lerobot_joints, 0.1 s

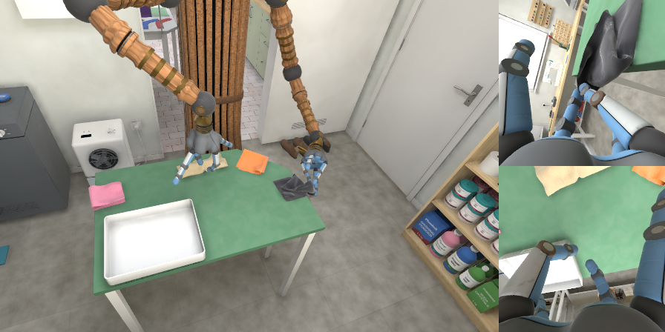R joints 41 101 -126 109 90 -52 35, 618 -226 1058, 0 0 -100, 87 50 0, 28, tips 0 -24 179, 146 0 158, 0 24 179, -146 0 158. L joints 106 25 -114 76 131 -32 -48, 671 290 866, 83 -51 -20, -55 -74 -38, 0, tips 0 6 182, 116 0 177, 0 -10 184, -116 0 177. Torso joints 555. Base. Camera 1398 -402 1860, -64 30 -70, 34 94 9
{"right_j1.pos": 40.6, "right_j2.pos": 101.3, "right_j3.pos": -126.4, "right_j4.pos": 109.1, "right_j5.pos": 89.7, "right_j6.pos": -51.9, "right_j7.pos": 34.7, "right_grip.pos": 15, "right_thumb_x.pos": 0.0, "right_thumb_y.pos": -24.0, "right_thumb_z.pos": 179.1, "right_index_x.pos": 145.6, "right_index_y.pos": 0.0, "right_index_z.pos": 158.0, "right_middle_x.pos": 0.1, "right_middle_y.pos": 24.1, "right_middle_z.pos": 179.3, "right_ring_x.pos": -146.1, "right_ring_y.pos": 0.1, "right_ring_z.pos": 157.5, "left_j1.pos": 106.1, "left_j2.pos": 25.2, "left_j3.pos": -114.5, "left_j4.pos": 75.9, "left_j5.pos": 130.8, "left_j6.pos": -32.0, "left_j7.pos": -48.3, "left_grip.pos": 0, "left_thumb_x.pos": 0.0, "left_thumb_y.pos": 6.2, "left_thumb_z.pos": 182.0, "left_index_x.pos": 116.2, "left_index_y.pos": 0.2, "left_index_z.pos": 177.0, "left_middle_x.pos": 0.2, "left_middle_y.pos": -9.9, "left_middle_z.pos": 183.7, "left_ring_x.pos": -115.5, "left_ring_y.pos": -0.3, "left_ring_z.pos": 176.9, "t1.pos": 555.1, "forward.pos": 0.0, "left.pos": 0.0, "turn_left.pos": 0.0}

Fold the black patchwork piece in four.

{"right_j1.pos": 40.5, "right_j2.pos": 101.2, "right_j3.pos": -126.5, "right_j4.pos": 109.0, "right_j5.pos": 89.7, "right_j6.pos": -51.8, "right_j7.pos": 34.8, "right_grip.pos": 15, "right_thumb_x.pos": 0.0, "right_thumb_y.pos": -24.1, "right_thumb_z.pos": 179.0, "right_index_x.pos": 145.8, "right_index_y.pos": 0.0, "right_index_z.pos": 157.4, "right_middle_x.pos": 0.1, "right_middle_y.pos": 24.2, "right_middle_z.pos": 179.2, "right_ring_x.pos": -145.8, "right_ring_y.pos": 0.1, "right_ring_z.pos": 157.6, "left_j1.pos": 101.8, "left_j2.pos": 33.2, "left_j3.pos": -118.1, "left_j4.pos": 83.4, "left_j5.pos": 128.4, "left_j6.pos": -23.6, "left_j7.pos": -39.7, "left_grip.pos": 0, "left_thumb_x.pos": 0.0, "left_thumb_y.pos": -14.5, "left_thumb_z.pos": 170.4, "left_index_x.pos": 115.2, "left_index_y.pos": 0.2, "left_index_z.pos": 177.5, "left_middle_x.pos": 0.2, "left_middle_y.pos": 22.7, "left_middle_z.pos": 164.7, "left_ring_x.pos": -115.2, "left_ring_y.pos": -0.3, "left_ring_z.pos": 176.9, "t1.pos": 556.0, "forward.pos": 0.0, "left.pos": 0.0, "turn_left.pos": 0.0}
